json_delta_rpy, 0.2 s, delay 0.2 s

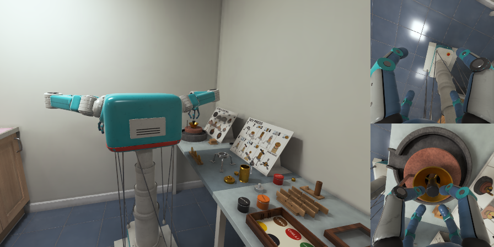R 433 -551 195, -1 0 -100, -53 -85 1, 37, tips 0 -25 123, 25 0 123, 0 26 123, -26 0 123. L 331 201 170, 1 0 -100, 85 -52 1, 106, tips 0 60 123, 60 0 123, 0 -59 123, -60 0 123. Base. Camera -1037 193 532, 89 -40 -23, -40 -92 2

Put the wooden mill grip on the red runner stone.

{"right": {"position": {"x": -0.3, "y": 0.0, "z": 0.2}}, "left": {"position": {"x": -0.4, "y": 0.0, "z": 0.1}}, "base": {"forward": -23.0, "left": 0.9, "turn_left": -0.7}}
